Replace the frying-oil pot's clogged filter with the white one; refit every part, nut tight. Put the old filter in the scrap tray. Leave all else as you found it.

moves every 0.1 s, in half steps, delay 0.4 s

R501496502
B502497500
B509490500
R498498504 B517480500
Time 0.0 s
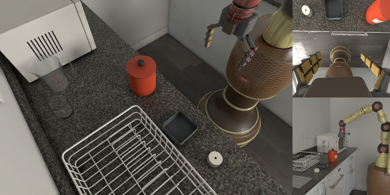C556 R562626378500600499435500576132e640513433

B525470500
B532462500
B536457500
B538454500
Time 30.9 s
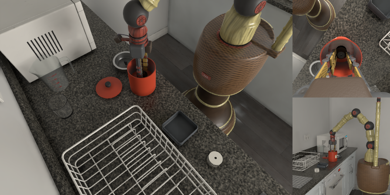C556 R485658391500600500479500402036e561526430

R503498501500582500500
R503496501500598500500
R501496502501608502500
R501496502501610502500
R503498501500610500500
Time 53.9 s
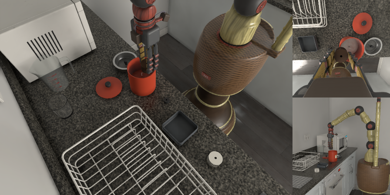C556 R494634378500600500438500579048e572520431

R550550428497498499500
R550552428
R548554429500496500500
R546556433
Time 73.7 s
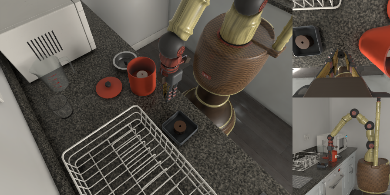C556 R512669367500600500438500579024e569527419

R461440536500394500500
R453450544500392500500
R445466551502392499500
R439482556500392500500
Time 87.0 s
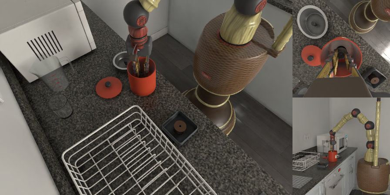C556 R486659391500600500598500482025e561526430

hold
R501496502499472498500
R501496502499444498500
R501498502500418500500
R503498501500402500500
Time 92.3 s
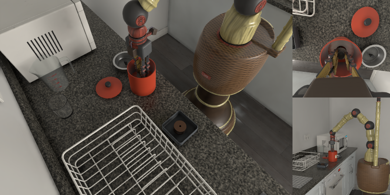C556 R485659391500600500433500574024e560527430

R502496499501606502500
R502496499500606500500
R500496500500606500500
R500496500502606499500
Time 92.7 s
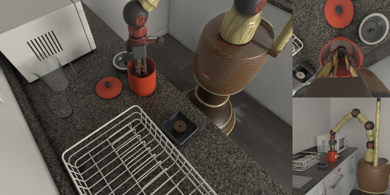C556 R485659391500600499505501600024e560527430

R500496500502606499500
R500496500500604500500
R500496500500590500500
R500496500500572500512
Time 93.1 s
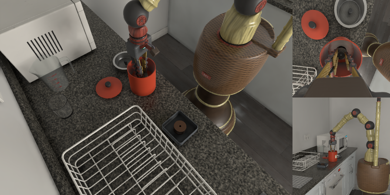C556 R486659391500600499574500567024e561527430

R501496502501542502500
hold
hold
hold
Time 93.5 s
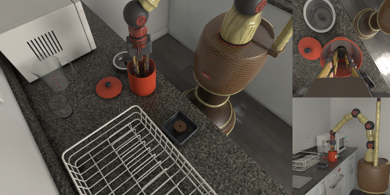C556 R486659391500600499600500500024e560527430

hold
R501498502
hold
hold
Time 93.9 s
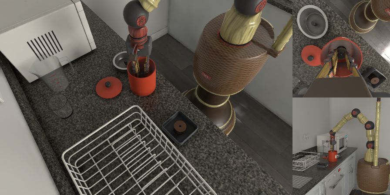C556 R485659391500600500598500482031e561527430

hold
R503496501499474498500
R503496501499444498500
R501496502500418500500
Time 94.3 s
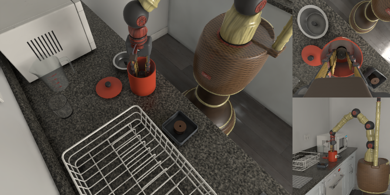C556 R485659391500600500598500482036e560527430

R501498502500402500500
R501498502500396500500
R501498502500394500500
R503496501499394498500
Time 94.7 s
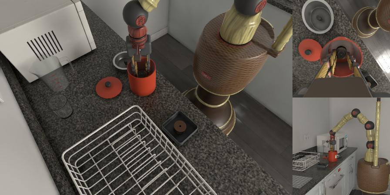C556 R485659391500600500600500509036e560527430

R504496502499394498500
R501496502498394501500
R501496502498394501500
R501496502500394500500
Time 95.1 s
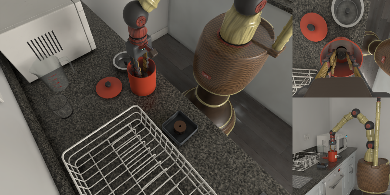C556 R485659391500600500565500576036e560527429

R501498502500394500500
R501498502499394498500
R504496502499394498500
R501496502500394500500
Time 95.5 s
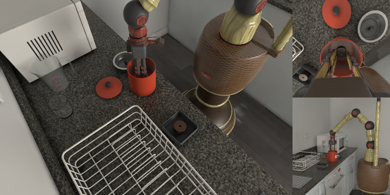C556 R486659391500600500493500600036e561527430

R501496502500394500500
R503498501500394500500
R503498501500394500500
R501498502500394500500
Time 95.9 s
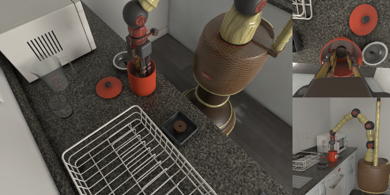C556 R486659391501600499425501566036e560527430

R501496502497394499500
R501496502497394499500
R501496502500394500500
R501496502500394500500
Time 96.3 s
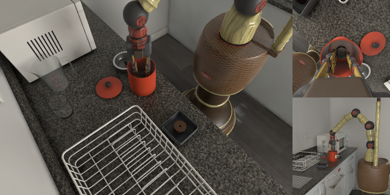C556 R486659391500600500400500494036e560527429

R503498501500396500481
R503498501500410500500
R503496501499430498500
R501496502497460499500
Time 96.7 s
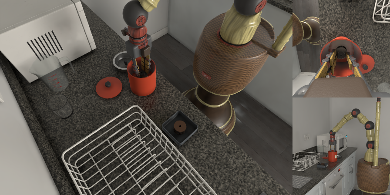C556 R485659391500600500434500425036e560527430

R501498502498486501500
hold
R502496503
R502496503500500500500
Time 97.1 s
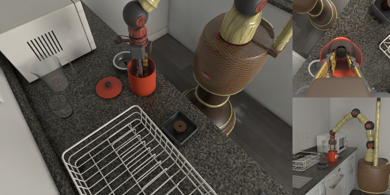C556 R486659391501600500487500401033e560527429

hold
R502496503500500500490
hold
hold
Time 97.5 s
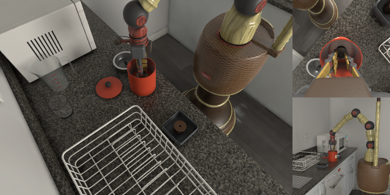C556 R485659391500600500490500400024e560527430

R502496503502528499500
R502496503502558499500
R502496503502582499500
R502496503502598499500
R502496503503606501500
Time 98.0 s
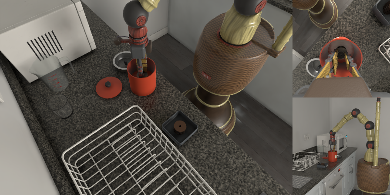C556 R485659391500600499490499400024e561527430

R504496502503608501500
R504496502502608499500
R504496502500608500500
R504496502500608500500
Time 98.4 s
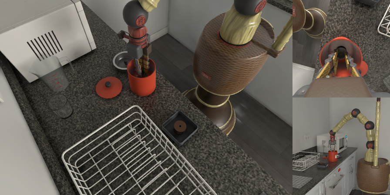C556 R485659391500600499440499420024e560527430

R504496502502610499500
R504496502502610499500
R503496501500608500500
R503496501500608500500
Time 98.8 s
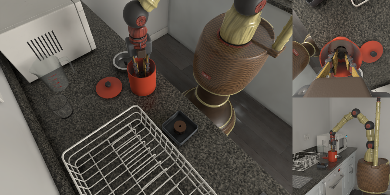C556 R485659391500600500401500487024e561527430

R503496501502608499500
R503496501503608501500
R503496501501608502500
R503496501501606502500
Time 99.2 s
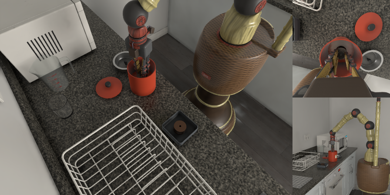C556 R485659391500600500421500562024e561527430

R503496501503606501500
R503496501503608501500
R503496501503608501500
R501496502502608499500
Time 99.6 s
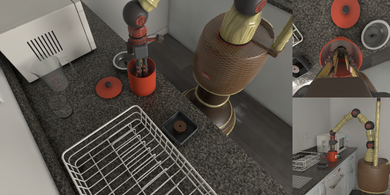C556 R485659391500600499489501599024e560527430

R501496502502604499500
R501496502502592499500
R501496502502578499500
R501496502502562499500
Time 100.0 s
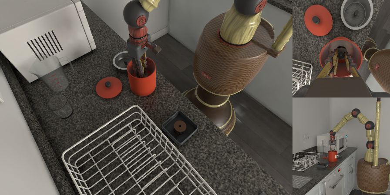C556 R486659391500600499563500578024e561527430

R501496502502548499500
R501496502500538500500
R501496502500532500500
R501496502500526500500
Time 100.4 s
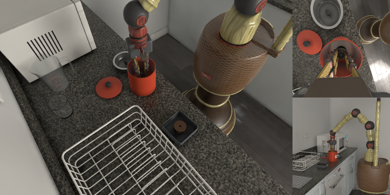C556 R486659391500600499598500521024e561527430

R501496502500520500500
R501496502500512500500
R501496502500506500500
hold
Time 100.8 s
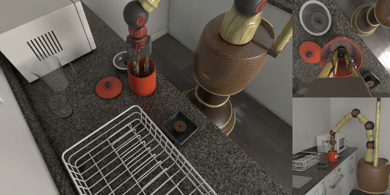C556 R486659391500600500600500492024e560527430

hold
R501496502500502500512
hold
hold
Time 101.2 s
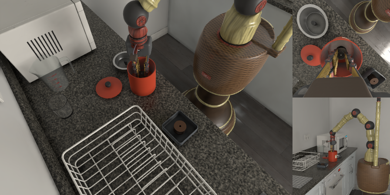C556 R486659391500600500599500483024e560527430

hold
hold
hold
hold
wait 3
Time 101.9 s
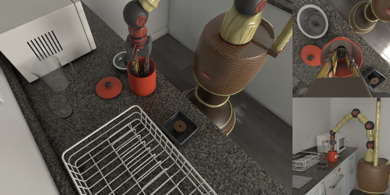C556 R486659391500600500598500483033e560527430

R501488502
R501476502
R501458502
R502448503500500500504
R501448504
R497454507500498500500
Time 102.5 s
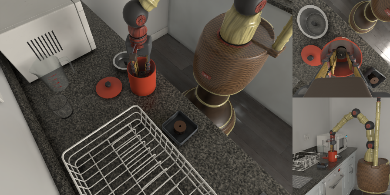C556 R485658391500600500598500482036e561527430

R484458523500484500500
R474460544502466499500
R463468563500440500500
R455478573499418498500
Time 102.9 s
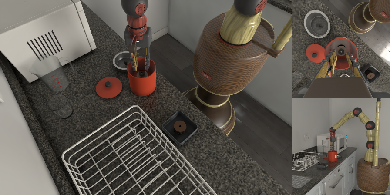C556 R485648391500600499598500482037e565524432

R454492579499406498500
R453506577500402500500
R457522572501400502500
R461536565501398502500
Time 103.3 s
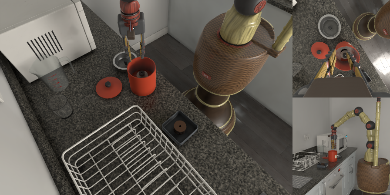C556 R479641401500600499599500515040e565522436

R469552555500398500500
R477562544500400500500
R484568530499400503500
R491568518499400503500
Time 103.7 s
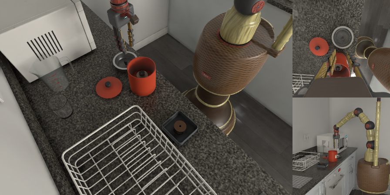C556 R469644417501600499564500577040e559524440

R499560510501406502500
R501546504501414502500
R503530501500436500500
R503518501498460501500
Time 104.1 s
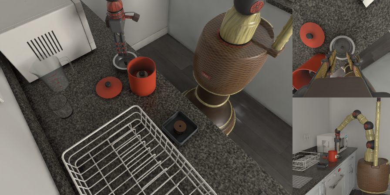C556 R463658426501600499496501600040e550529442

R503504501499480503500
hold
hold
hold
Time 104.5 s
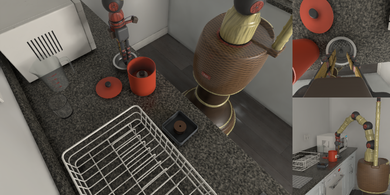C556 R463668427501600500444501583040e544534442

hold
hold
R503506501
R502518499
R503530498
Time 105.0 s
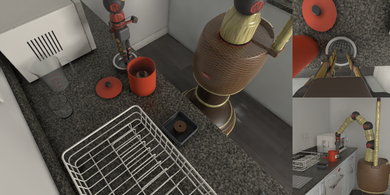C556 R463668427500600500440500580040e544534442

R503534498
R504530499
R503518501500500500471
R504508502
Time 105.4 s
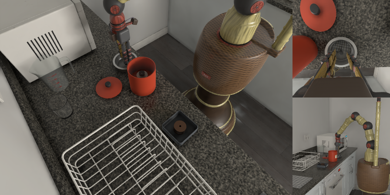C556 R463671427500600500440500580040e543535442

R504502502
R504500499
hold
hold
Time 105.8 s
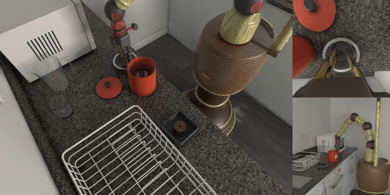C556 R463677427500600500440500580040e540538441

hold
hold
hold
R503496501500500500494
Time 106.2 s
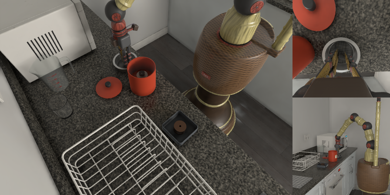C556 R463678427500600500440500580021e540539441

R503494501
R503484501
R502468499
R502440499
